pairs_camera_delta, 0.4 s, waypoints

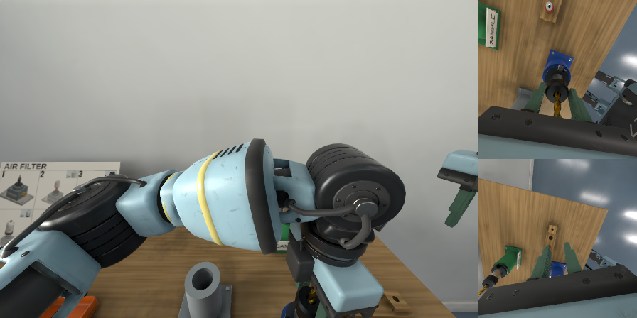R 397 116 273, 1 93 36, 43 33 -84, 26. L 112 218 245, 0 93 36, 12 36 -92, 44. Head 0 22. Camera 482, 0 -93 -37

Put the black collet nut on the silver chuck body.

R: position x=+0 y=+1 z=+0 rotation rx=-0.1 ry=+0.0 rz=+0.0 | L: position x=-1 y=+1 z=-1 rotation rx=-0.3 ry=-1.3 rz=-0.5 grip=+12 | head pan=+0.0 tilt=-0.1
